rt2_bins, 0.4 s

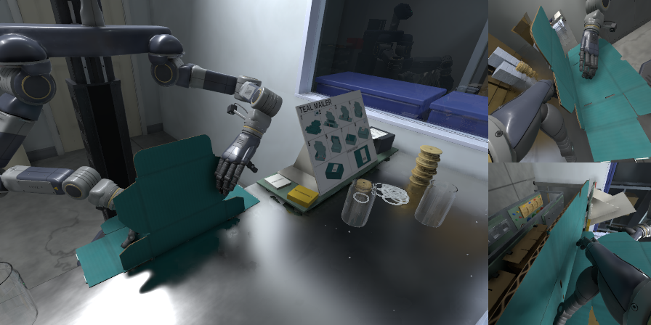R 492 -71 753, 82 0 -58, 3 100 4, 96, tips 13 -37 105, 21 130 107, 4 130 108, -13 131 105, -30 123 86. L 536 146 863, 0 0 -100, -15 99 0, 96, tips -7 28 111, 17 -77 108, 6 -103 125, -12 -107 122, -28 -103 103. Base. Camera 1018 -271 1275, -63 60 -49, 67 74 5

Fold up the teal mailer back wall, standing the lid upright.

0 128 128 128 128 128 128 0 128 128 128 128 128 128 128 128 128 128 128 128 128 128 128 157 141 129 126 134 186 0 128 128 128 128 128 128 126 126 129 128 128 128 128 127 127 128 128 128
